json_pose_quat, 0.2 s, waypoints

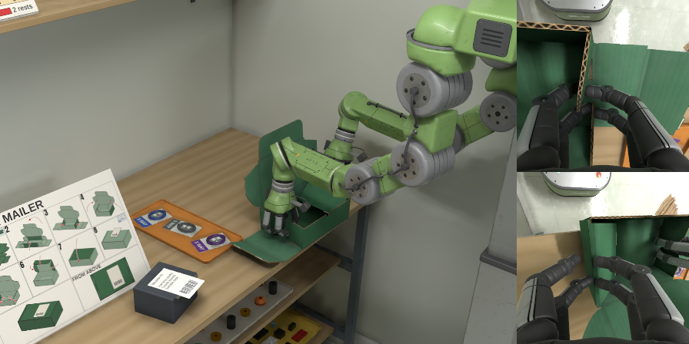R 488 -113 83, 2 37 -93, 5 93 37, 20, tips 18 -40 147, 18 -4 138, -18 -4 138, -18 -23 145. L 502 118 21, 0 7 -100, 1 100 7, 0, tips 19 -18 130, 18 -33 147, -18 -22 147, -18 -7 133. Base. Camera -438 1439 1091, 54 -70 -47, -78 -62 3
{"right": {"position": [0.488, -0.113, 0.083], "rotation": [0.007, 0.024, 0.982, 0.188], "gripper": 0.020, "thumb": [0.018, -0.040, 0.147], "index": [0.018, -0.004, 0.138], "middle": [-0.018, -0.004, 0.138], "ring": [-0.018, -0.023, 0.145]}, "left": {"position": [0.502, 0.118, 0.021], "rotation": [0.000, -0.007, -0.999, -0.037], "gripper": 0.000, "thumb": [0.019, -0.018, 0.130], "index": [0.018, -0.033, 0.147], "middle": [-0.018, -0.022, 0.147], "ring": [-0.018, -0.007, 0.133]}, "base": [0.000, 0.000, 0.000]}

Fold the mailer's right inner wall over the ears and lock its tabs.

{"right": {"position": [0.488, -0.112, 0.079], "rotation": [0.005, 0.025, 0.978, 0.206], "gripper": 0.052, "thumb": [0.018, -0.028, 0.146], "index": [0.018, 0.043, 0.147], "middle": [-0.018, 0.042, 0.147], "ring": [-0.018, -0.031, 0.147]}, "left": {"position": [0.499, 0.118, 0.011], "rotation": [0.000, -0.002, -0.999, -0.050], "thumb": [0.019, -0.029, 0.116], "index": [0.018, -0.018, 0.147], "middle": [-0.018, -0.005, 0.141], "ring": [-0.018, -0.018, 0.124]}}
